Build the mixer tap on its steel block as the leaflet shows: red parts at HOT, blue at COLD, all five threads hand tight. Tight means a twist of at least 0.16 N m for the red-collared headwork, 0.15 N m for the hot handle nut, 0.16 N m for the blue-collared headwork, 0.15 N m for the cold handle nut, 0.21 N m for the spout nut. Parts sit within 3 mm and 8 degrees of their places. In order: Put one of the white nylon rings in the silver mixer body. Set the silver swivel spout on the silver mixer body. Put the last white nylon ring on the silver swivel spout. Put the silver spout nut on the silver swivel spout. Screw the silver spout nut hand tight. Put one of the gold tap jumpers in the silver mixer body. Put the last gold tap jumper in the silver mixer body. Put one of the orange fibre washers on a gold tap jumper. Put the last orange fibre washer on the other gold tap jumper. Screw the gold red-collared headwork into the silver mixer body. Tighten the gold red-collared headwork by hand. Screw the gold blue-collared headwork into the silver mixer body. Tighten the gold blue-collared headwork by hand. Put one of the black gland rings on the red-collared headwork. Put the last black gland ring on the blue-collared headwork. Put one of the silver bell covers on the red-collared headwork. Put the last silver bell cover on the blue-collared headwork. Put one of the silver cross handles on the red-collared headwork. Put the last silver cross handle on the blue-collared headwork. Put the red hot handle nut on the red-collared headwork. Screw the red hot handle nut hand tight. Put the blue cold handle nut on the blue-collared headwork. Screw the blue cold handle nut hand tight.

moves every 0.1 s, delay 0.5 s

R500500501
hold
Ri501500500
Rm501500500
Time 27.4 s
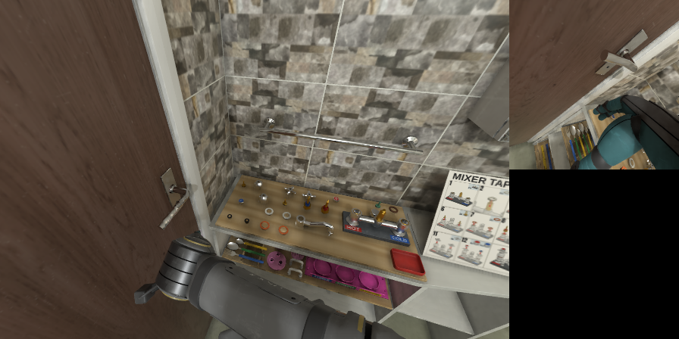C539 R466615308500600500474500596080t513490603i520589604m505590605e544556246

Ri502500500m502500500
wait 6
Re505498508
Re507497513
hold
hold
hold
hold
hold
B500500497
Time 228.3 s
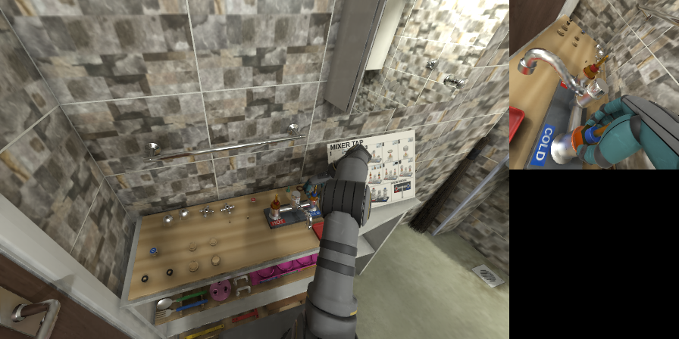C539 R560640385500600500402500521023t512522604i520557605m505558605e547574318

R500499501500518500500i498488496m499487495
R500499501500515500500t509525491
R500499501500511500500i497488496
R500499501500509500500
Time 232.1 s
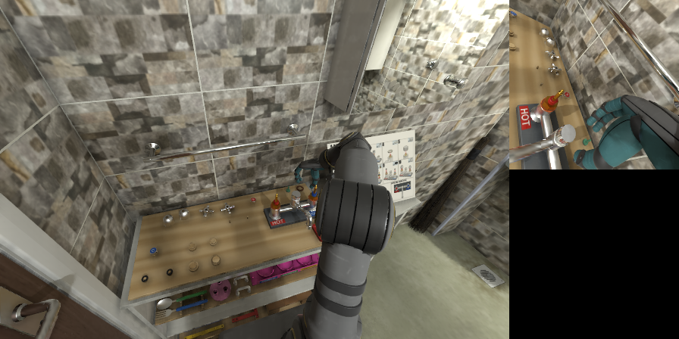C539 R541617376500600501424499565036t512515604i520564605m506564605e534552291

R439518468500486501500
R439518468500486501500
R439518468500486501500
R439518468500486501500
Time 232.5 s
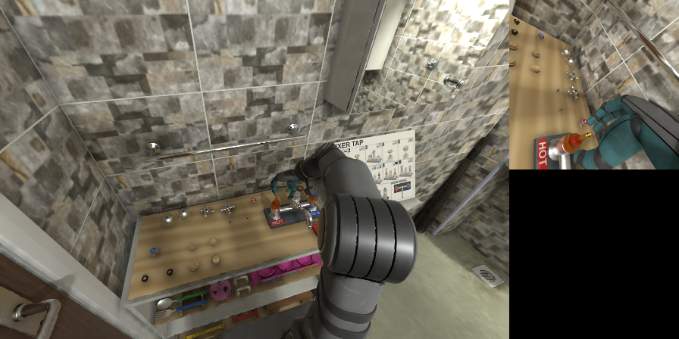C539 R521622366499600501415498552036t512515604i520564605m506564605e532549282

R439518468500486501500
R439518468500487501500
R439518468500487501500
R439518468500486501500
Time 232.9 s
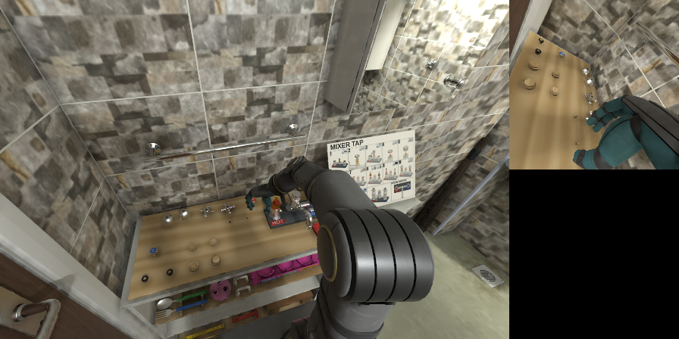C539 R500628355498600501408498538036t512515604i520564605m506564605e531549277

R439517468500486501500
R439517468500486501500
R440518468500486501500
R441518469500487501500
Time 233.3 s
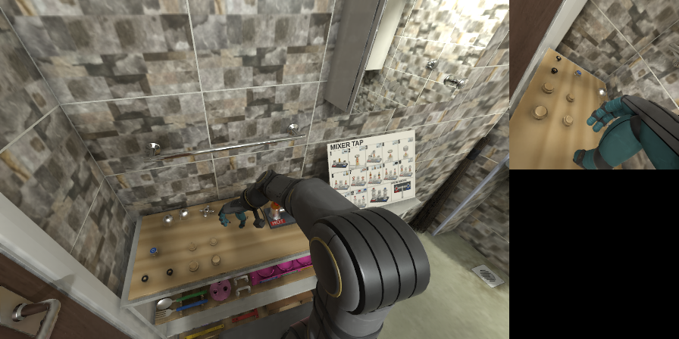C539 R477635343497600501402497522036t512515604i520564605m506564605e528549277

R443518470500487501500
R448517473500489501500
R455515477500491501500
R466514483500494501500e479509510
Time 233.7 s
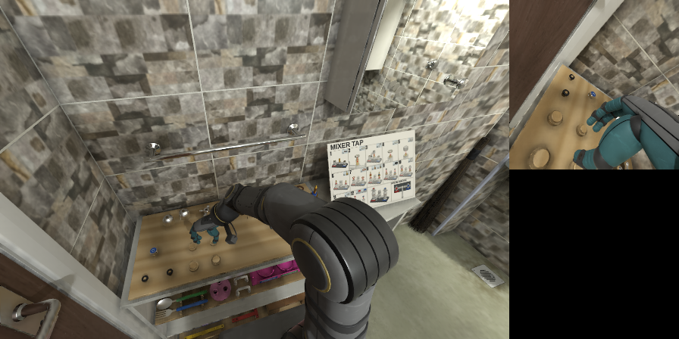C539 R459640334497600500400497508036t512515604i520564605m506564605e523550281

R477513488500496501500
R487509493
hold
hold
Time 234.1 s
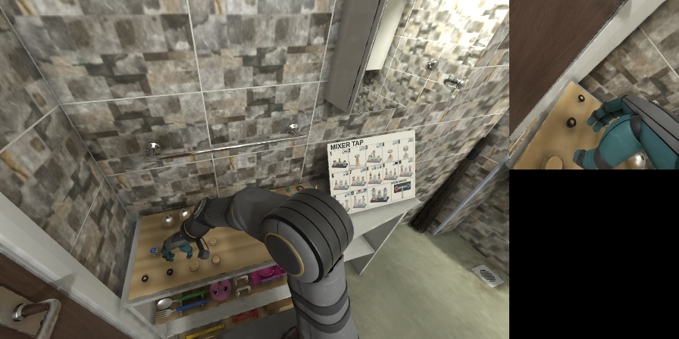C539 R440646324497600500400497493036t512515604i520564605m506564605e515553287

hold
hold
hold
hold
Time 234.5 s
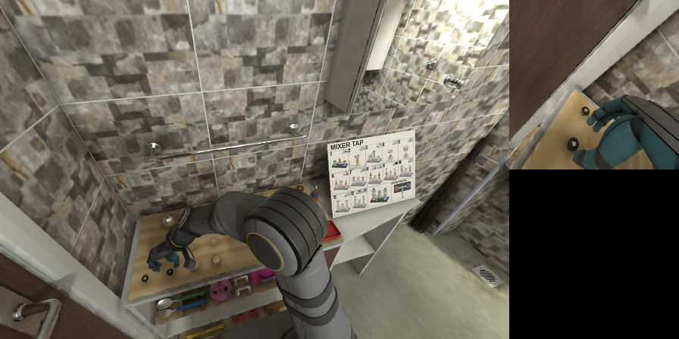C539 R435649322496600500401496491036t512515604i520564605m506564605e511555289

R502500501
hold
hold
R501499501
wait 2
R501505501t500505500i500496500m500495500
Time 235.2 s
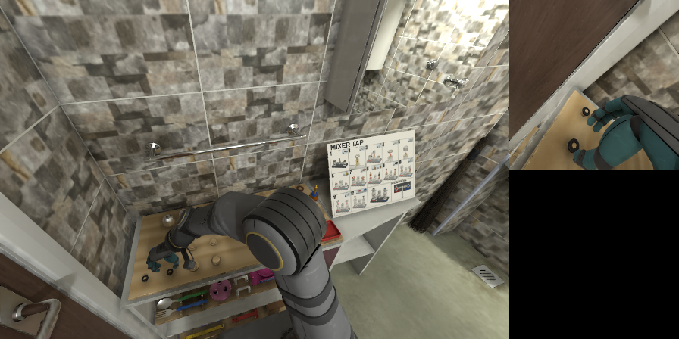C539 R436650322496600500401496491036t512515604i520564605m506564605e511555289

R501511501t501507499i500497499m500497499
R501517502t500501500i500499500m500498500
R501519502t500503500i500498500m500498500
R501518501t501512497i499494499m499493498
R501515500t500501500i499500500m500499500
Rt501508499i499496500m500495499
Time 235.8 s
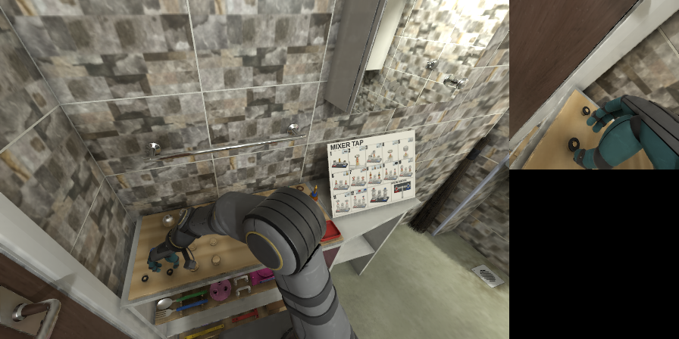C539 R436651322496600500401496491030t513518604i520561605m506561605e511555290

Rt499494502i501502501m500503501
hold
hold
Rt500502500i500497500m500498500
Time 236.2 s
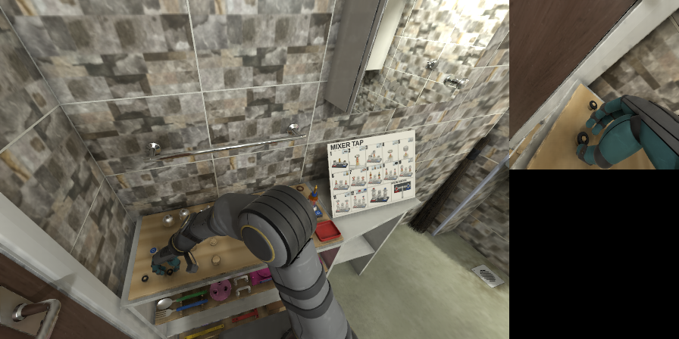C539 R436657322496600500401496491018t513526603i519557604m505556604e509557293

Rt500506500i500495500m500496500
Ri500495500m500496500
Rt500505500i500495500m500496500
Rt500505500i500495500m500496500
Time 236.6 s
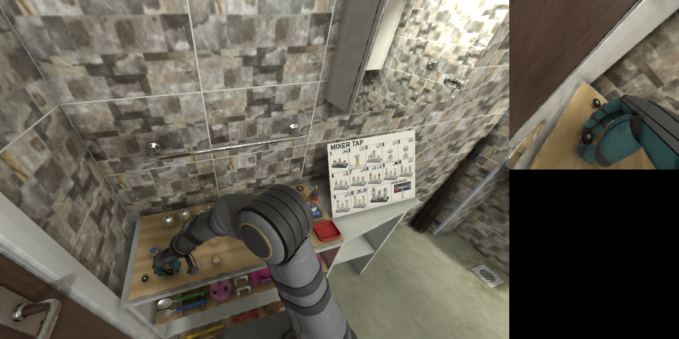C539 R436658322496600500401496491025t512521605i520559605m505559605e509558294

Rt500505500i500495500m500496500
Rt500502499i500499500m501500500
Rt501506498i499498499m500498499
R501499501t501509497i499497498m500497498
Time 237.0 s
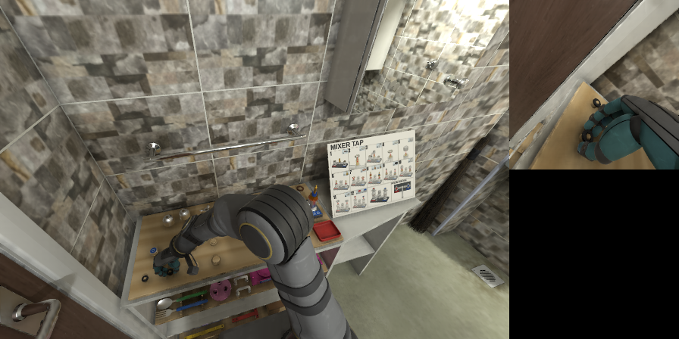C539 R436658322496600500401496491014t513526605i520553605m505554605e509558294

R501494501
R504488503i499495499m500496499
R511483507499502500500
R522481514499505500500
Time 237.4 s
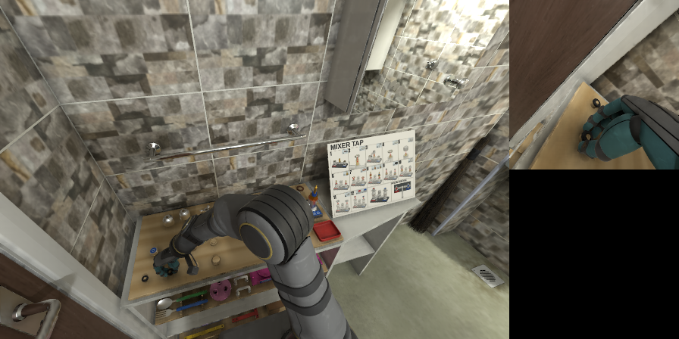C539 R436658322496600500401496491013t512527605i520552606m506554605e509558294

R533480521500508500500
R542478526500511500500
R550476531500514500500
R554476533500515500500
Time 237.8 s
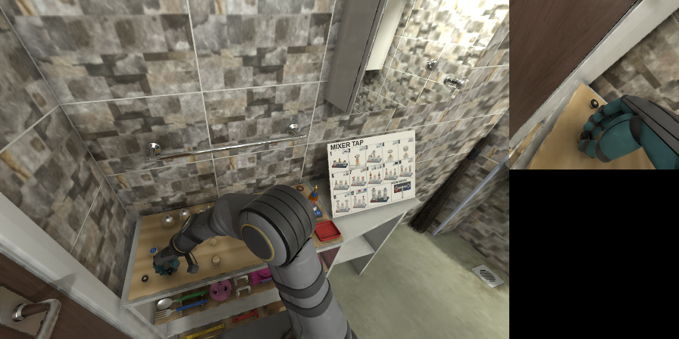C539 R438654324496600500400496492012t513528604i520551606m506553605e510557292

R557476535500515500500
R557476535500515500500
R558476536500515500500
R558477535499516499500
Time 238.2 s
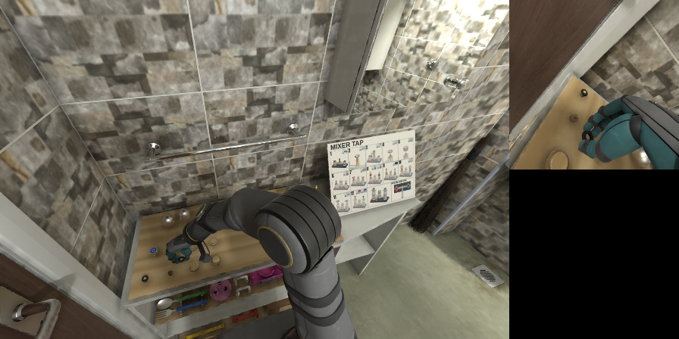C539 R449648331496600500400496502011t513528604i520551606m506553605e517553288

R558477536499516499500
R557477536500516499500
R557477536500516499500
R557477536500516500500
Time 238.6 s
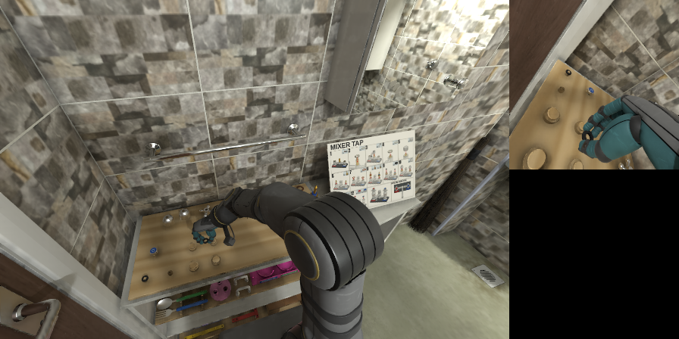C539 R468640342495600501402495519011t513528604i520551606m506553605e524550282

R558477535500515500500
R558478535500515500500
R556480535500515499500
R554483534500515499500
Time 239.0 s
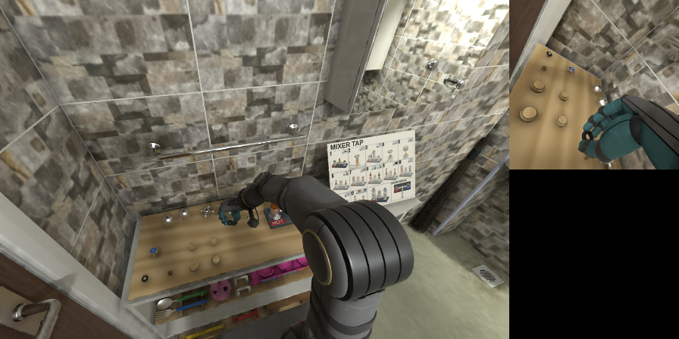C539 R487633354496600502407496537011t513528604i520551606m506553605e528549279

R548487530500513499500m500495498
R541492525500510500500
R530500518
R520506512500504500500
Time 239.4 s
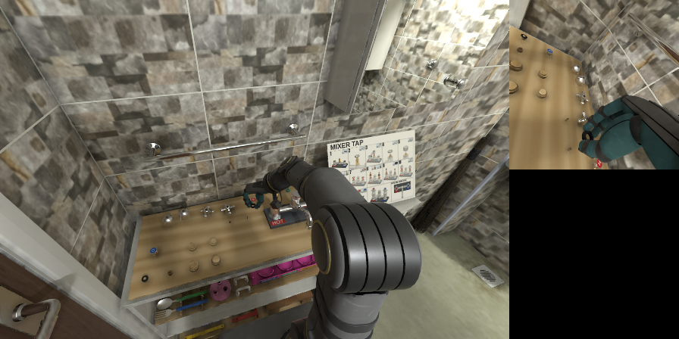C539 R505625365496600502415495553011t513528604i520551606m506553605e530549281

R510507507
hold
hold
hold
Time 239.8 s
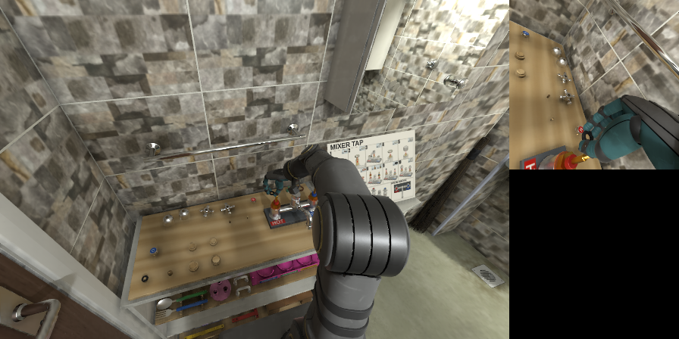C539 R520622374496600502422496563011t513528604i520551606m506553605e531551286

hold
hold
hold
hold
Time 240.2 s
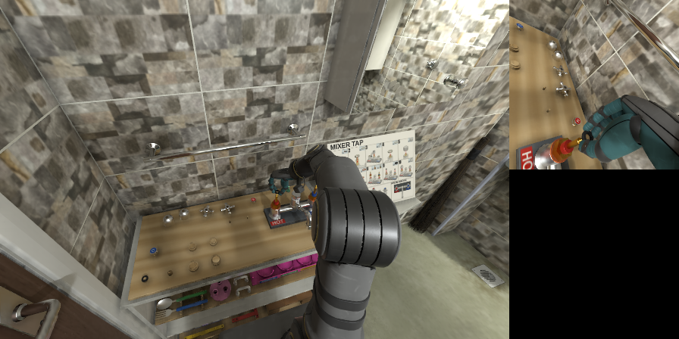C539 R522624375497600502423496564011t513528604i520551606m506553605e531551288

hold
R500501500
R499503500
R499504500
R500505500
R500505500
R500506500
R500506501
R501506501
R500505501
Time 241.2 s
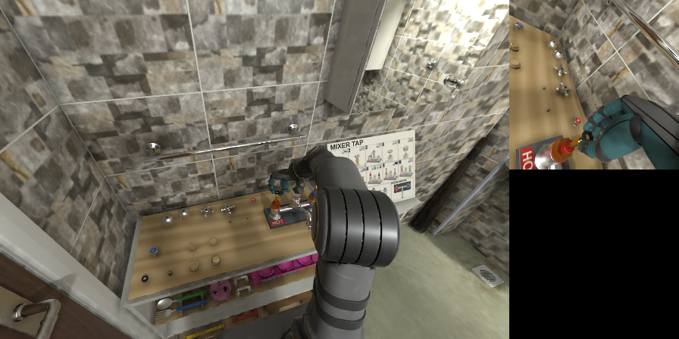C539 R522625375497600502423496564011t513528604i520551606m506553605e531551288

R500503500
hold
R500501499
R501501499
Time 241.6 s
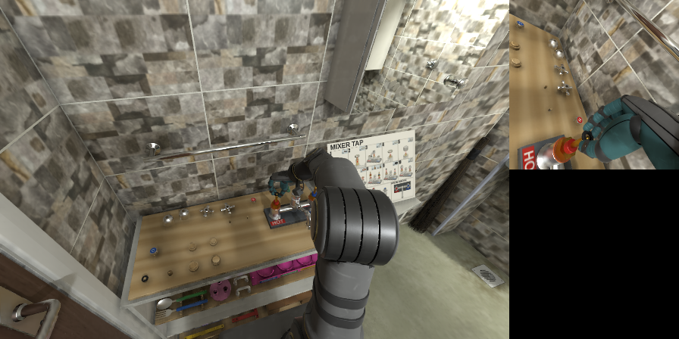C539 R522627375497600502423496564011t513528604i520551606m506553605e531551289

R502501500
R502501501
R501501502
R499501502
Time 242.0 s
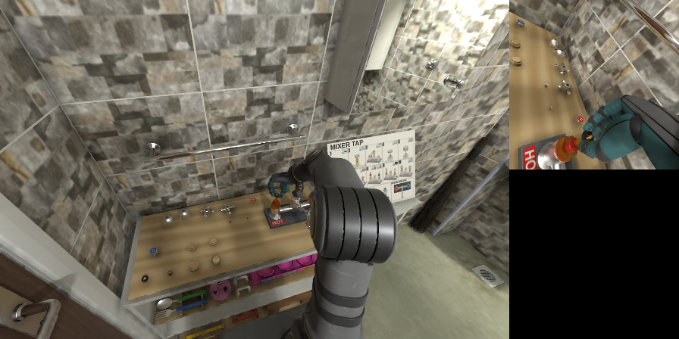C539 R522628375497600502423496564011t513528604i520551606m506553605e531551289

hold
hold
R499501500
R499501499
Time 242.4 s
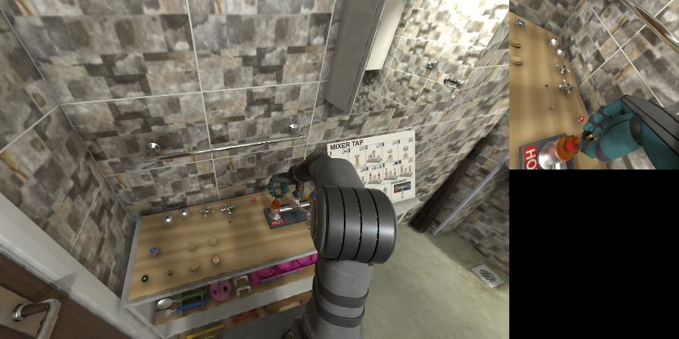C539 R522628375497600502423496564011t513528604i520551606m506553605e531552289

R500501499
hold
R501501500
R501502501
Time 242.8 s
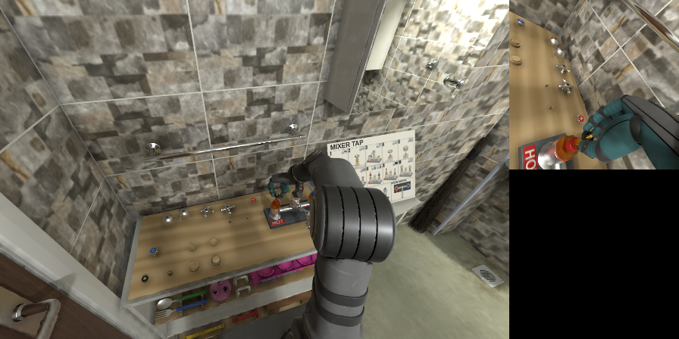C539 R522628375497600502423496564011t513528605i520551606m506553605e531552290

R501504501
R500506501
R500507500
R500507500
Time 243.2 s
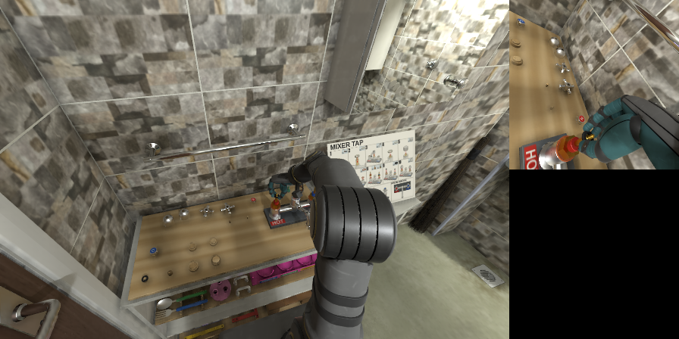C539 R522629375497600502423496564011t513528605i520551606m506553605e531552289

R500507501
R500507501
R500508501
R501508500
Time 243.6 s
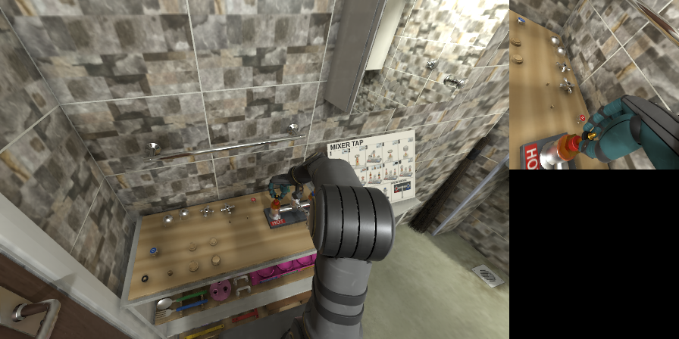C539 R522631375497600502423496564011t513528605i520551606m506553605e531552290

R500508500
R500506500
R500504500
hold
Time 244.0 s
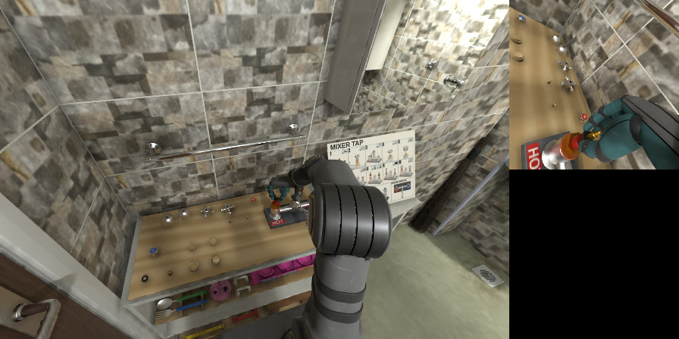C539 R522633375497600502423496564011t513528605i520551606m506553605e531552291

hold
hold
R500500501t501504499i500498499m499498499
Rt500499500i500499500m500499500
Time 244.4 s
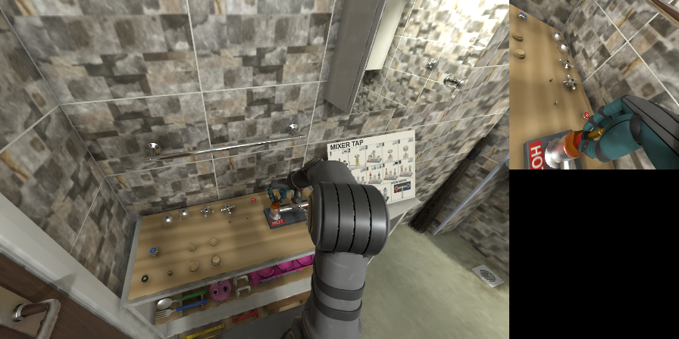C539 R522635375497600502423496564011t513528605i520551606m506553605e531553292

R500499501i500501500m500501500
Rt500499500i500502500m501502500
R500498500t500498500i500503500m500503500
R500496500t500497500i500503500m500503500
R500492500t500494500i500507500m500506500
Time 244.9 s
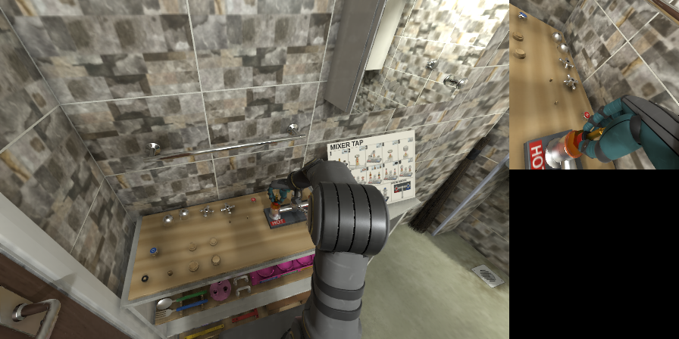C539 R522635375497600502423496564013t513526605i520551606m505553605e531553292

R501485500i500505500m500503500
R500475500500499500500m500502500
R498465499500498500500
R487459493500495500500
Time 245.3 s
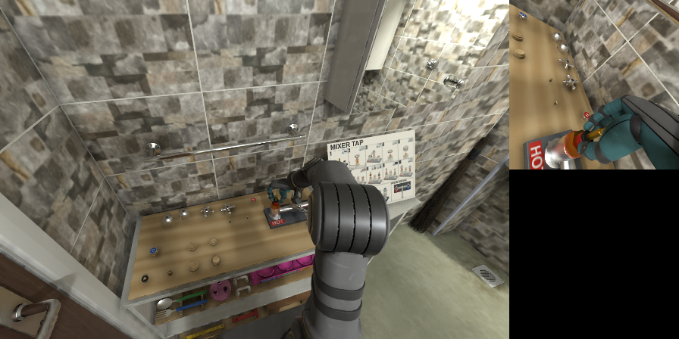C539 R522634375497600502423496564019t513524605i520554606m506556605e531553292

R473460485500492500500
R458472477500489500500
R447487471500488500500
R442502468500487500500
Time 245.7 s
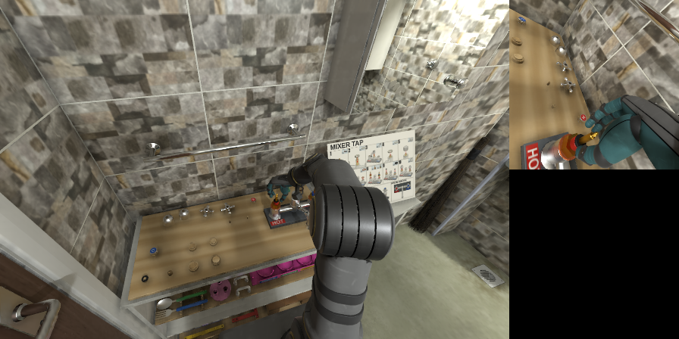C539 R522628375497600502423496563026t513520605i520559606m506559605e531551289

R441510466500487500500
R441516466500487500500
R441518466500487501500
R441520466499487501500
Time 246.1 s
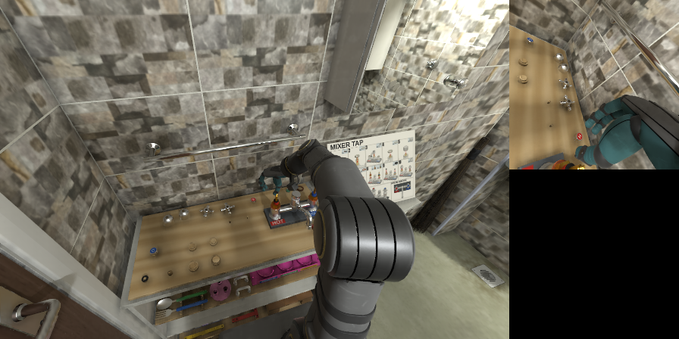C539 R510617369497600502417496555027t513520605i520559606m506559605e531549281

R441520467499487501500
R441521467500487500500
R441521467500487500500
R441521466500487500500
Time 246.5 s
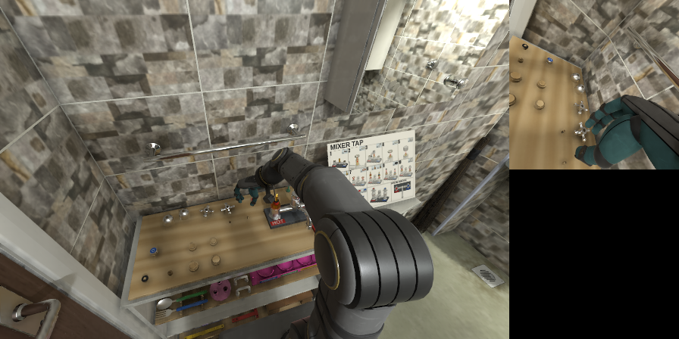C539 R490622358497600502409496542027t512520605i520559606m506559605e530549276

R441520466500487501500
R441520466500487501500
R441520467500487501500
R441520467500487501500
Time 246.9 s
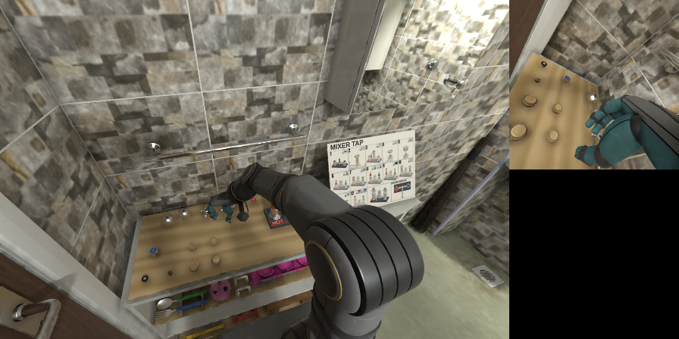C539 R468630346496600501404496527027t513520605i520559606m506559605e527549278

R442521467500488501500
R443520467500488501500e469513515
R445520468500488500500
R450519472500489500500
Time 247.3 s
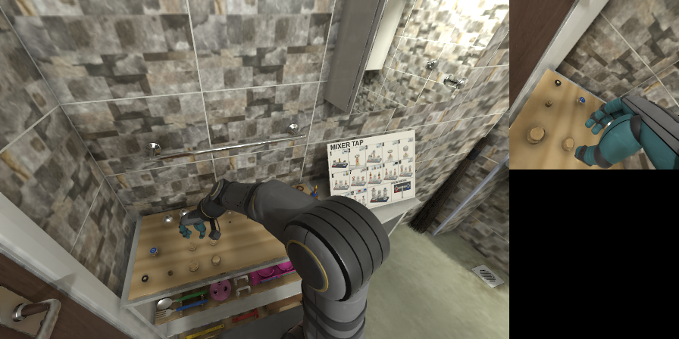C539 R451635336496600501401496514027t513520605i520559606m506559605e521550282

R457518476500491501500
R468516482500494501500
R478514487
R488509493
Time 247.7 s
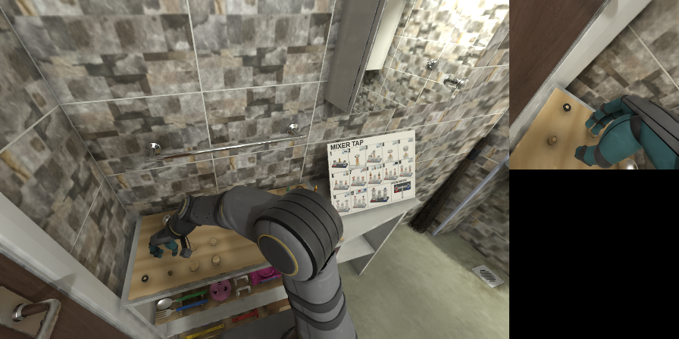C539 R432642325496600500400496500027t513520605i520559606m506559605e512554288

hold
hold
hold
hold
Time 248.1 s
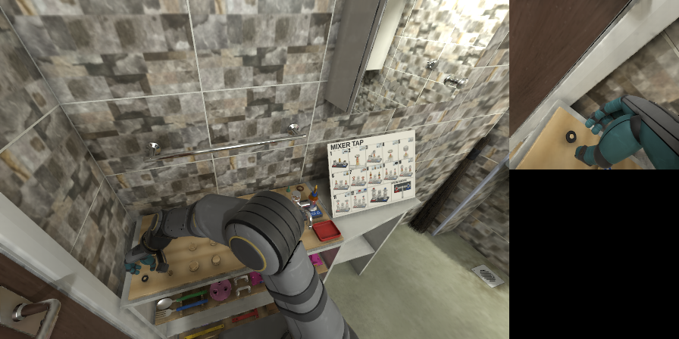C539 R420648318496600500400496491027t513520605i520559606m506559605e504559291

hold
hold
R502499501
hold
hold
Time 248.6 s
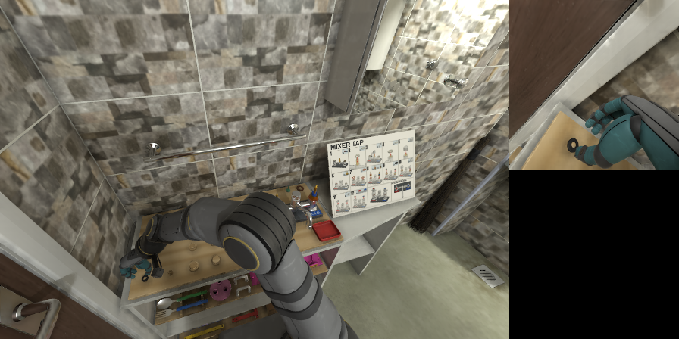C539 R418649317496600500400496491027t513520605i520559606m506559605e503560292

hold
R501505500
R501511500
R501517500
R501520500
R501518501
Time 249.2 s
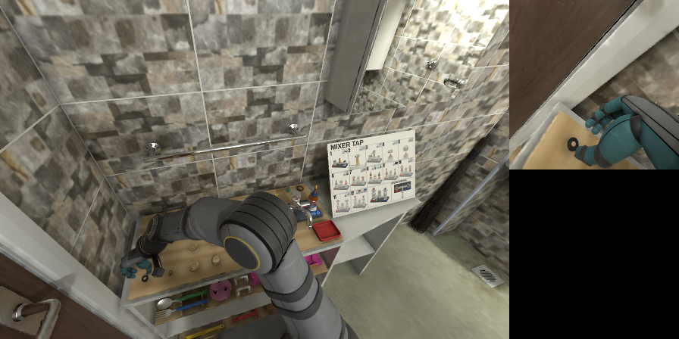C539 R418649318496600500400496491027t513520605i520559606m506559605e503559292

R501515500
R501509501
hold
hold
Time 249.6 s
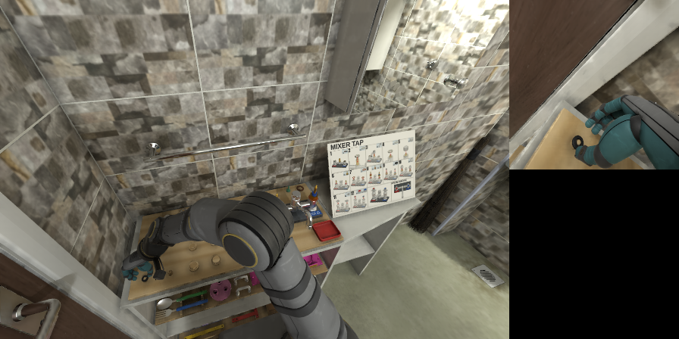C539 R418655317496600500400496491027t513520605i520559606m506559605e502561294

hold
hold
Rt500507500i500494500m500495500
hold
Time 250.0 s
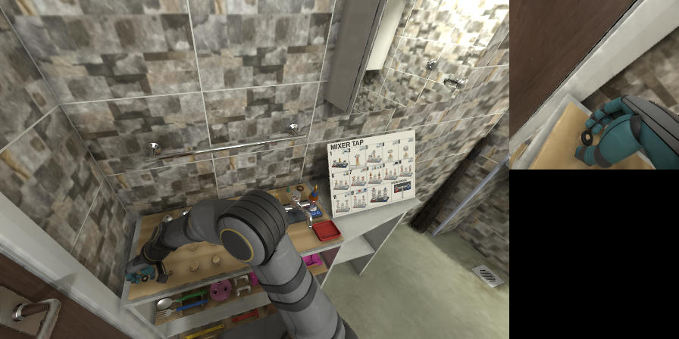C539 R418658317496600500400496491027t513520605i520559606m506559605e501563296

Ri500494500m500495500
Rt500506500i500493500m500495500
Rt500505500i500494500m500495500
Rt500500499m500499500
Rt501505498i499497499m499498499
Rt501510497i498496498m499496498
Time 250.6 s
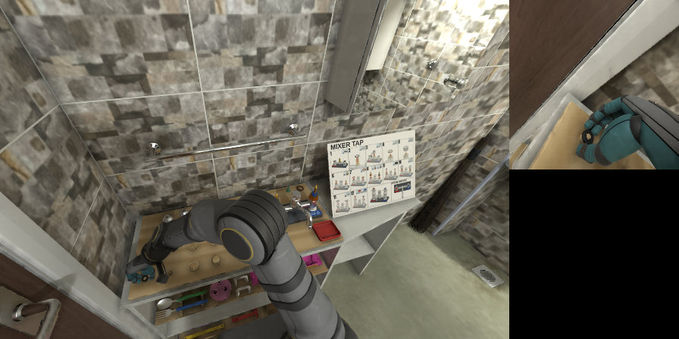C539 R418658318496600500400496491016t513525605i520553606m506554605e501563296

R501496500t501511497
R501490500i499496498
R504482502
R511475505500502500500
